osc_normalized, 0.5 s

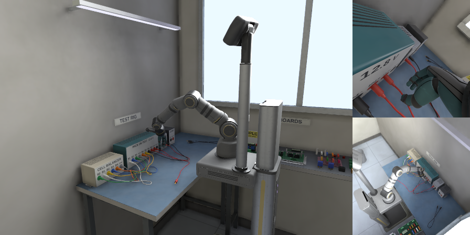R 553 -37 78, 10 7 -99, 5 -100 -6, 21, tips 13 22 104, 18 56 105, 4 56 105. Base. Camera -326 1210 625, 50 -84 -22, -86 -51 -2

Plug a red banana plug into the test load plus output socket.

[-0.053, -0.002, 0.015, 0.008, -0.008, -0.034, 0.52, 0.000, 0.000, 0.000, 0.000, 0.000, 0.000, 0.000, 0.000, 0.000, 0.000, 0.000, 0.000]
